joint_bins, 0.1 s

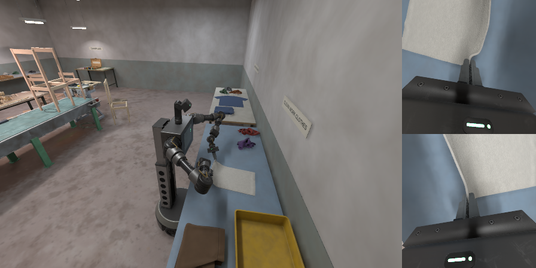R joints 76 38 -102 143 -64 -50 87, 379 -140 89, 38 38 -84, 91 0 41, 3. L joints 86 45 -126 141 -19 -46 -126, 378 139 89, 36 -50 -79, -91 -1 -42, 3. Torso joints 753. Base. Camera 516 -1231 1180, -18 84 -50, 97 22 2

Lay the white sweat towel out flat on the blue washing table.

136 124 102 129 155 119 119 5 121 129 127 130 131 125 124 3 127 128 128 128
